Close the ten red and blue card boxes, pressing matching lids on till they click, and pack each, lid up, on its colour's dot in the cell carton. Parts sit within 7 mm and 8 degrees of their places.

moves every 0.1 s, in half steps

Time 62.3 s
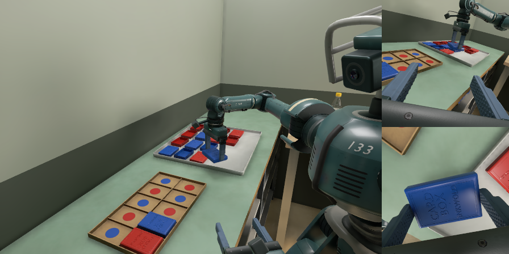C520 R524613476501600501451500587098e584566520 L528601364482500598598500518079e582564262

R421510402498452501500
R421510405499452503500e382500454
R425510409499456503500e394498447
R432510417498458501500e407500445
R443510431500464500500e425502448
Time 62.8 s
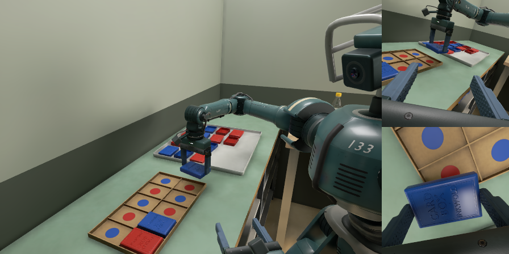C520 R504616451501600500419500558098e553567506 L528601364482500598598500518079e582564262

R453508446501472502500e443502456
R468506463499482503500e464500470
R479504475498488501500
R489502488500494500500
hold
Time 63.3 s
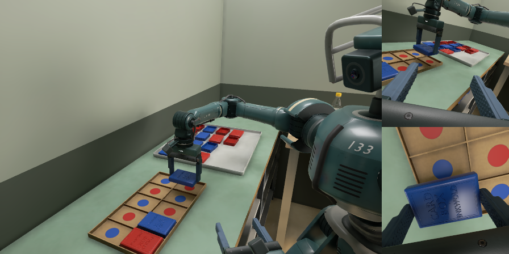C520 R496618441500600500410500544098e543567498 L528601364482500598598500518079e582564262

hold
hold
hold
R491508484
R482520469
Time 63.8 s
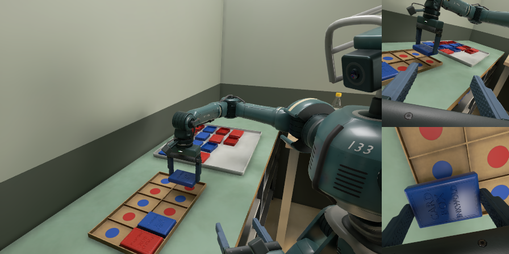C520 R495618440500600500410500544098e542567497 L528601364482500598598500518079e582564262

R482538464500498500500
R487550473
R493550488
R498542497
R500530500499500503500
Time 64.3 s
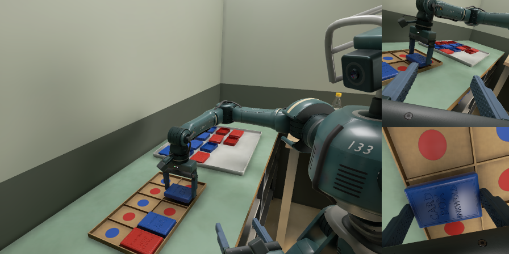C520 R492629434500600500410500543098e538571492 L528601364482500598598500518079e582564262

R503520498
R502510499
hold
hold
R500500500500500500510
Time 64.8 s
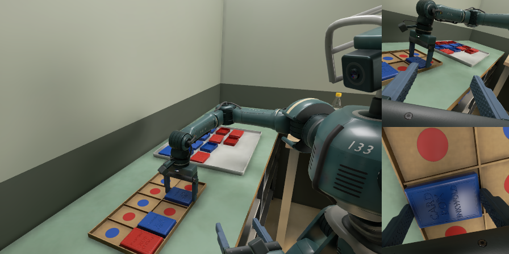C520 R492633434500600500410500543098e538573492 L528601364482500598598500518079e582564262

R500500500500500500505
hold
hold
hold
hold
R500488500
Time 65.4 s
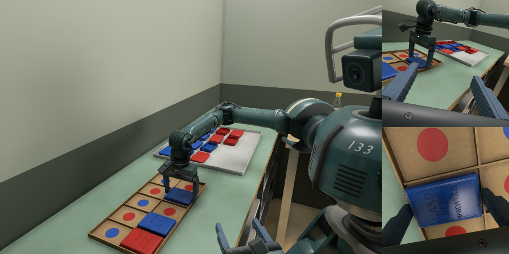C520 R492633434500600500410500543103e538573492 L528601364482500598598500518079e582564262

R501468502500502500500
R505452518500508500500
R516448544498518501500
R525454573497528502500
R534464600495534503500
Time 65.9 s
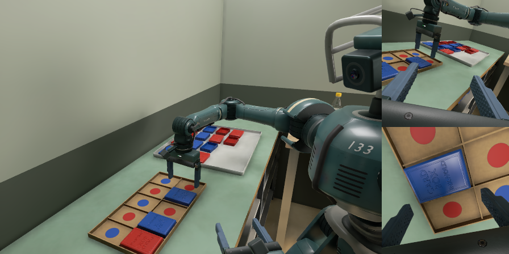C520 R495621443498600499416499554103e545569500 L528601364482500598598500518079e582564262

R542476614495536503500
R544484622497538502500
R543490620497538502500
R542494623497538502500
R543498620498536504500
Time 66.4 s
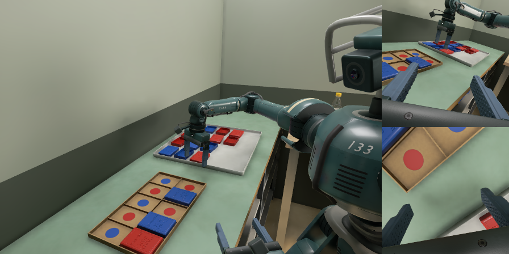C520 R507617475494600496440500580103e573567517 L528601364482500598598500518079e582564262

R542500623498536504500
R542500623498536504500e595498517
R542502623500538504500e587502511
R542504623500538504500e578500504
R542506623498538505500e569500500
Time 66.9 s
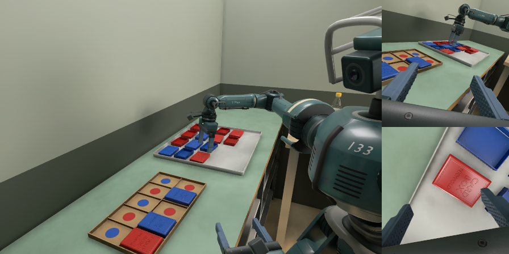C520 R517617505489599496468500595103e599566521 L528601364482500598598500518079e582564262

R542508623500538504500e558502497
R544508622500538504500e548502496
R544506622500536504500e536500495
R544508627500538504500e528500496
R540510620503536505500e515502498
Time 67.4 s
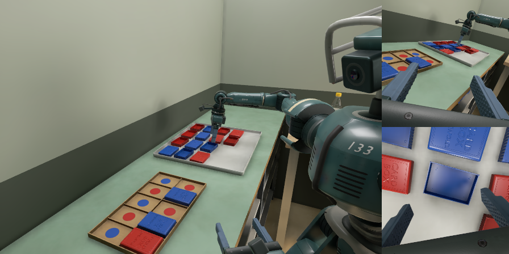C520 R530619542483599500507501600103e611566520 L528601364482500598598500518079e582564262

R539510613503534505500e507502501
R535508602502530503500e498502501
R528506581502524503500e491502500
R520506560504518502500e489502501
R511504540503512501500
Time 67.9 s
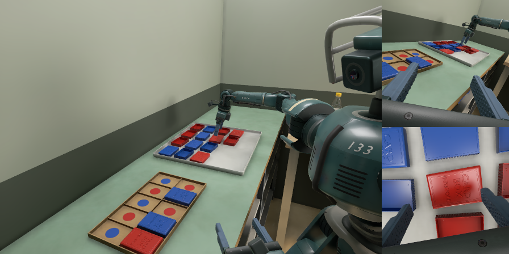C520 R539622567480598506533501595103e610567520 L528601364482500598598500518079e582564262

R507502524503508501500
hold
hold
hold
hold
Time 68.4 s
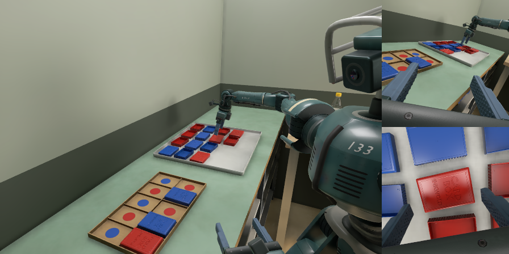C520 R540622570480598508536500593103e610567520 L528601364482500598598500518079e582564262

R490516503500500500507
R485534506
R487544505
R495544503
R498534501
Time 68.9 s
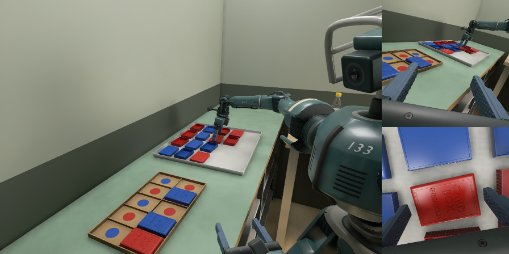C520 R538632571480598508536500593110e606568520 L528601364482500598598500518079e582564262

R500522500
hold
R500502500
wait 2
R500500500499500498477
hold
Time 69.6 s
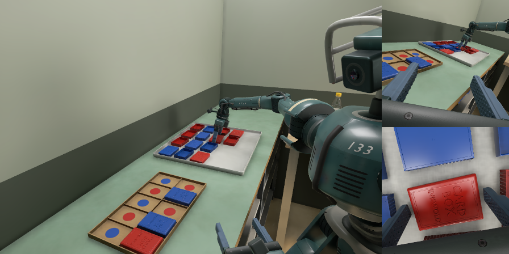C520 R538634571480598508536500593110e606568521 L528601364482500598598500518079e582564262

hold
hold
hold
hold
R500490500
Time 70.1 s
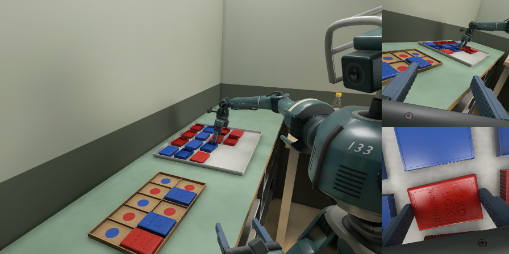C520 R538633571481598507536500593098e605568521 L528601364482500598598500518079e582564262

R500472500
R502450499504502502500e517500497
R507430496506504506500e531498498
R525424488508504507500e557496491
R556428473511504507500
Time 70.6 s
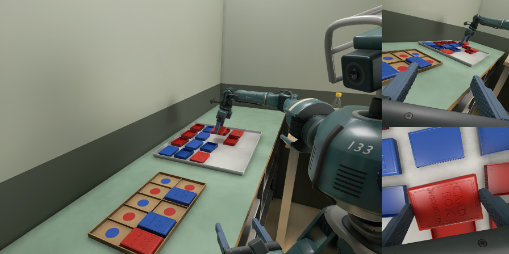C520 R542617569477596513538496592099e613567520 L527601364482500598598500518079e582564262

R576446464514504508500
R587472460514506508500
R580494462509504508500
R566504467506502506500e578510458
R548506475505502504500e554516465
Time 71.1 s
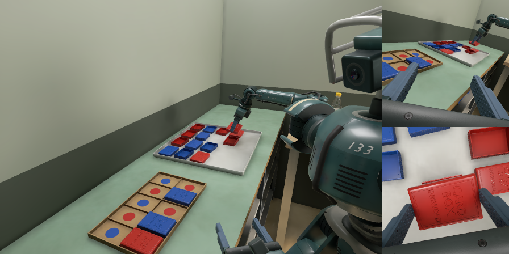C520 R562612560471593525543489590098e640567509 L528601364482500598598500518079e582564262

R531506482504502502500
R519504489503502501500
hold
hold
hold
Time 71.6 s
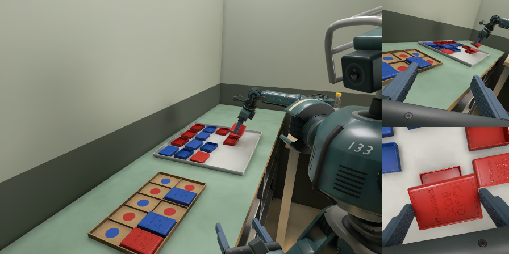C520 R565613558471592527544488589098e645568505 L528601364482500598598500518079e582564262

R475530509
R454558517500502500500
R462564515
R487552505
R500534500e498514501
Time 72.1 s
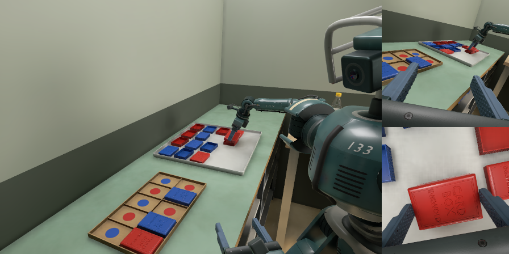C520 R559626560471592527544488589098e639570509 L528601364482500598598500518079e582564262

R500520500e501514497
R500510504
R498504508
R495504512
R494500515496500498500
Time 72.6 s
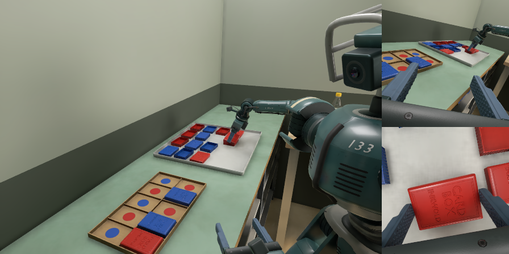C520 R558628562471592527544488589098e638572509 L528601364482500598598500518079e582564262

R497504511490500494500
R498510505482500489500
R498514504479500487500
R498514501477500488500
R500510500486500492500
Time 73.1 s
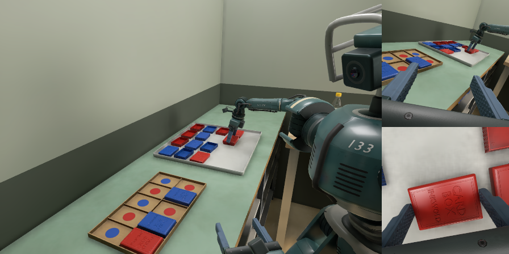C520 R558631564480597511544499590098e629570514 L528601364482500598598500518079e582563262

R500506500
hold
hold
hold
R500506500
R500514500
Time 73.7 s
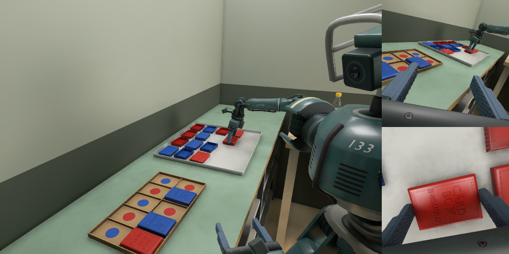C520 R557632564481598510544500590098e628570515 L528601364482500598598500518079e582563262

R502518499
R502524499
hold
hold
hold
R500492500e502504499
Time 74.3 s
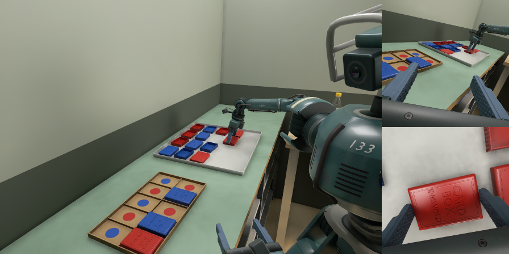C520 R557632564480597510544499590098e628570515 L528601364482500598598500518079e582564262

R498462497e503500498
R486436483497492499500
R474432462498482501500
R452446435500474500500
R436458415500470500500
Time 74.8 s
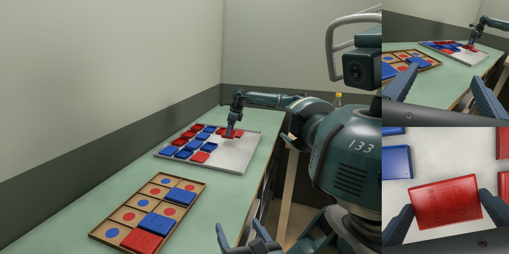C520 R552618556480598507533500594098e628568515 L528601364482500598598500518079e582563262

R429470403500470500500e472498511
R427478399498470501500e464502514
R428486401498468501500e458498515
R426490397500468500500e446498514
R427492399500470500500
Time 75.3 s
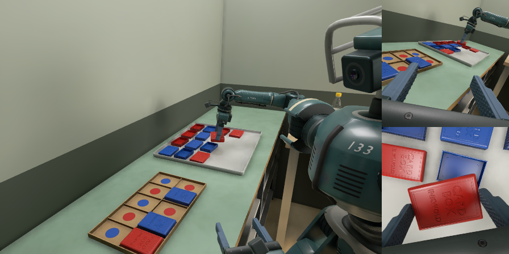C520 R534613532479598502507500600098e617567518 L528601364482500598598500518079e582564262

R426494397498468501500
R426496397498468501500
R427498399498468501500
R427500396500468500500
R427500396500470500500
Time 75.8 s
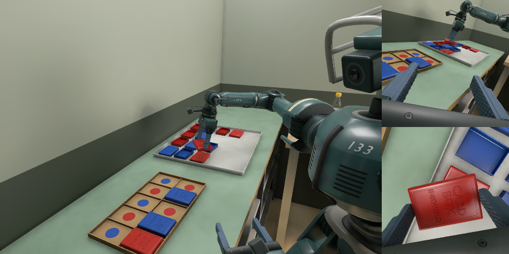C520 R512612501480598495474500596098e595566521 L528601364482500598598500518079e582564262

R429502400498470501500
R428502401498468501500
R427502399500468500500
R428504398500470500500
R429506400501470502500e402496457 Le501500502
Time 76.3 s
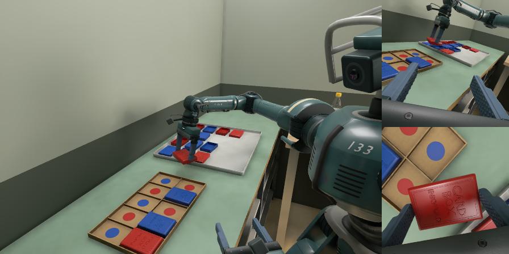C520 R492613473483598489447501585098e567567514 L528601364482500598598500518079e582564262

R428506398499468503500
R428504401499468503500
R428506398500468500500
R429506400500470500500
R429508400499470503500
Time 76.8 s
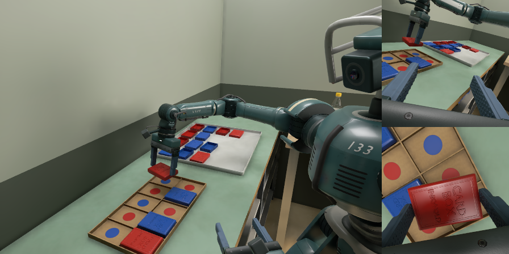C520 R473614445487598484424501565098e541567496 L528601364482500598598500518079e582564262

R432508405499472503500
R438506415501474502500
R449504430501478502500
R460504447499482503500
R472502463498488501500
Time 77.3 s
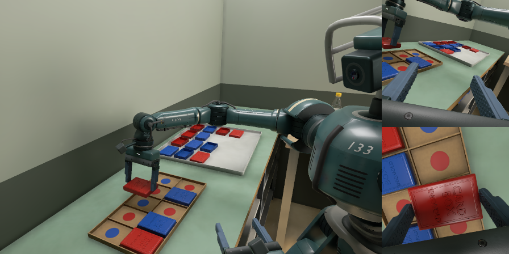C520 R458616425490598481412500547098e526568473 L527601364482500598598500518079e582564262

R482502476500492500500
R490500487
R496500498
hold
hold
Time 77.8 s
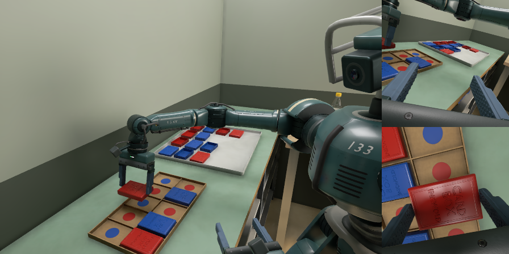C520 R455616420491598481410500543098e524568468 L528601364482500598598500518079e582564262

hold
R490508478
R481518458
R480534449
R483546457
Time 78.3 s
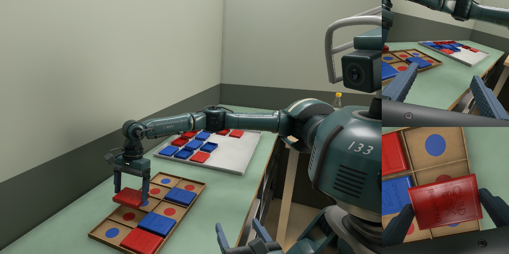C520 R452620413492598481410501543098e522569459 L528601364482500598598500518079e582564262

R488552475
R495548491
R499536498
R500522500
R500510500
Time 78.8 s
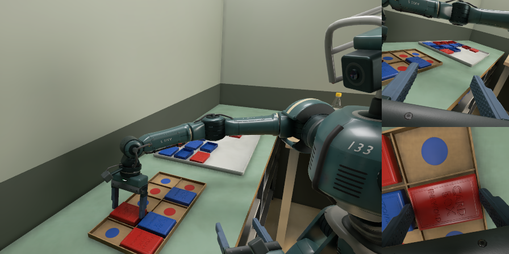C520 R450632410491598481410501543098e522574454 L528601364482500598598500518079e582564262

hold
hold
R501502502500500500510
R501502502500500500505
hold
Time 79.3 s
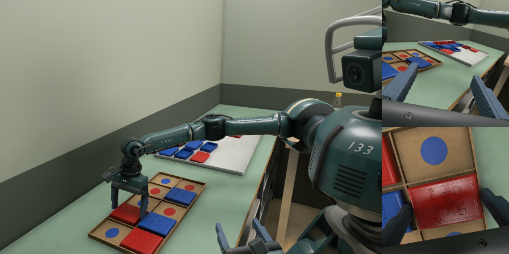C520 R450632410491598480410500543103e522575455 L528601364482500598598500518079e582564262

hold
R499488498
R499468498500502500500
R502454512498508501500
R507448537497520502500
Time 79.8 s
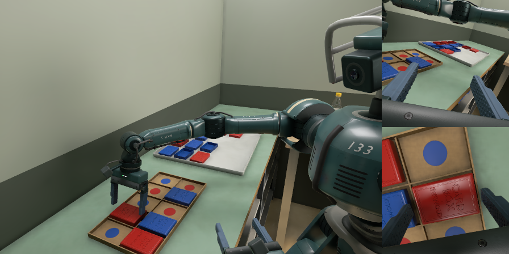C520 R450626410490598480411500545103e522572457 L528601364482500598598500518079e582564262

R513452568495532503500
R519462595493538504500
R523478609493542504500
R523486613493544504500e554490603
R525492617494544506500
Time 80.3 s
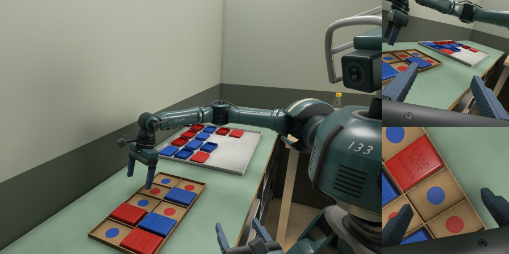C520 R455617436479596481433500574103e532568484 L528601364482500598598500518079e582564262

R524494620494544506500
R524500620495542507500
R524502620497542506500
R524502620497544506500
R525504621498544508500
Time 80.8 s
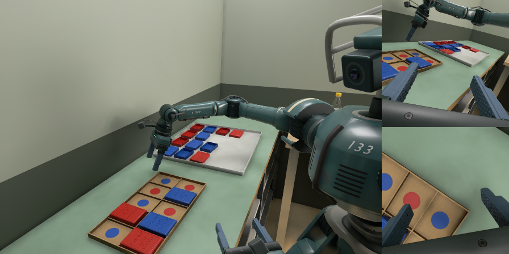C520 R461617465467593487464500593103e550568504 L528601364482500598598500518079e582564262

R525506621498544508500
R525506621499544507500
R526508623500544509500
R525510621500544509500
R525510617502542508500
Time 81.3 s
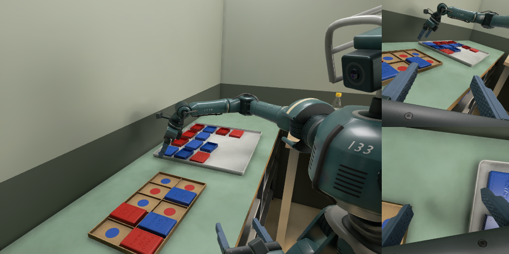C520 R469618498457590502506500600103e567569514 L528601364482500598598500518079e582564262

R524510611502540508500
R522508596501534506500
R519508579503528505500
R512504558502520503500
R508504539501514502500
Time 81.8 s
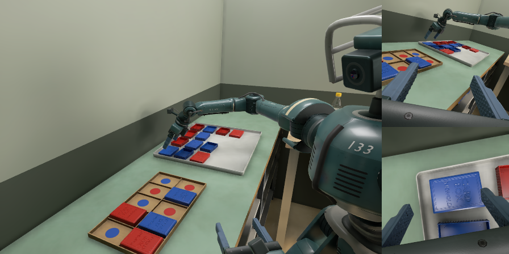C520 R474621526454587519539500592103e574568517 L528601364482500598598500518079e582564262

R506502522501508502500
hold
hold
hold
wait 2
R499500498
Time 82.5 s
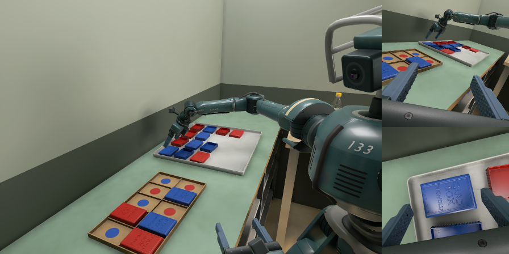C520 R475621529455587521542500591103e575568517 L528601364482500598598500518079e582564262

hold
hold
hold
R488516507500500500507
R477532513
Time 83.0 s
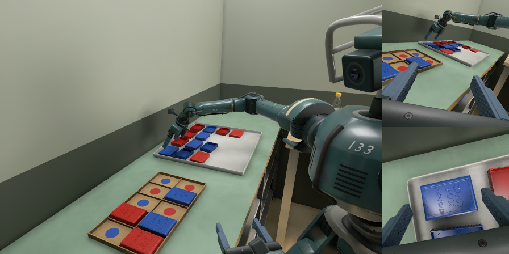C520 R473623529455587520542500591109e574568517 L528601364482500598598500518079e582564262

R481544511502502499500
R491546505
R497536502
R500524500
R501512502
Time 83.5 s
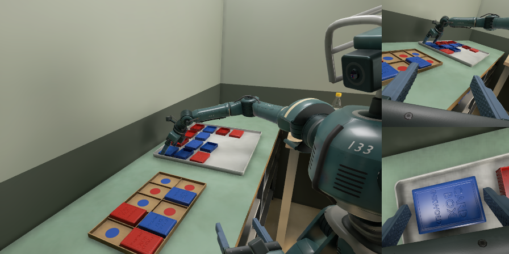C520 R471633530455587522543500590110e569571515 L528601364482500598598500518079e582564262

hold
R500500500
hold
R500500500500500500477
hold
hold
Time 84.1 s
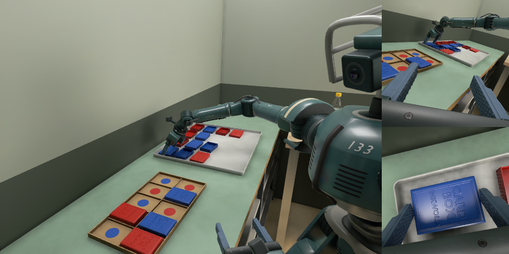C520 R471633530455587522543500590099e569571515 L528601364482500598598500518079e582564262

hold
R500496500
R500478500
R502456499
R509432495504502502500
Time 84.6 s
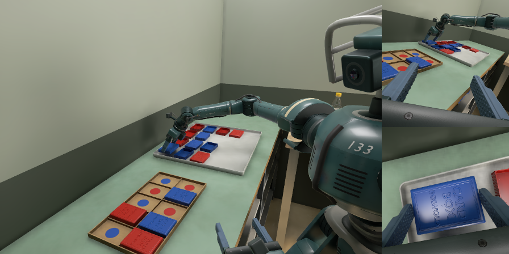C520 R472626530455586522543499590098e570570516 L528601364482500598598500518079e582564262

R521418488507502505500
R554424474513504506500
R583440460514504508500
R597466452514504508500e592492517 Le499500498
R595490453512504505500e583498513
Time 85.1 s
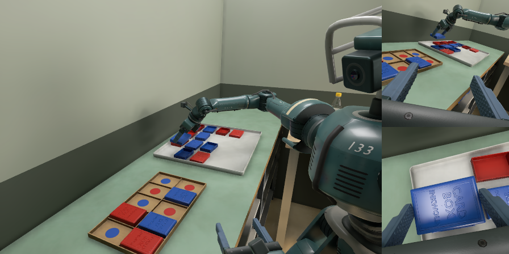C520 R491611521450579534546491588098e588566520 L528601364482500598598500518079e582564262

R584502457509504504500e570498506
R566506467506502503500
R548510475505502502500
R531508482
R514504492
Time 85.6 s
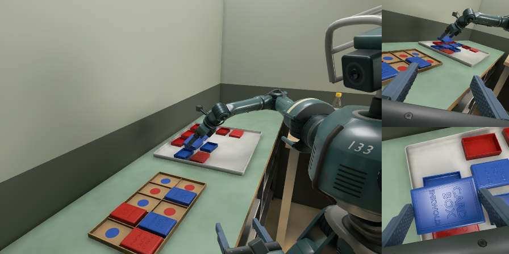C520 R505612514449576539548488587098e602565521 L528601364482500598598500518079e582564262

R504502500500500500500
hold
R500500500
R492504502
R452530520502502499500
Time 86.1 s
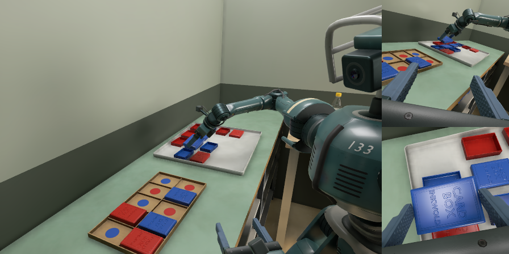C520 R504612514448576539548488587098e602565521 L528601364482500598598500518079e582564262

R418556537
R434562530
R478552510
R500534500
R501522502
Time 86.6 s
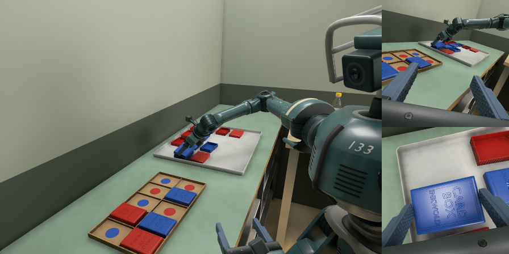C520 R493626520449576540549487586098e589566520 L528601364482500598598500518079e582564262

R498512505
R498504508
R497500511
R496502514497500499500
R497506511488502495500
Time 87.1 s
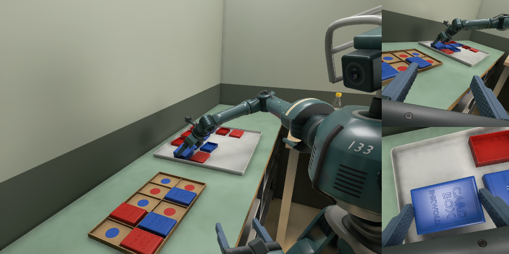C520 R492628522450577539549489586098e589566520 L528601364482500598598500518079e582564262

R498510508481502490500
R498512504478500490500
R498514501478500490500
R500510500484500493500
R500506500
